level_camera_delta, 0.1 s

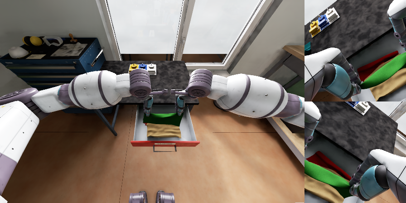R 161 511 326, 0 94 -34, 0 34 94, 0, tips 21 47 154, 31 64 155, 6 61 154. L -26 511 321, -1 93 -36, -1 -36 -93, 0, tips 21 -46 154, 30 -64 155, 6 -62 154. Base. Head 0 52. Camera 1418, 0 79 62, 100 0 0

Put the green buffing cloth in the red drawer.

R506511479495500500500t501514495i499490496m500497499 L506511479496500500500t501485495i499511496m500502499 B500500500
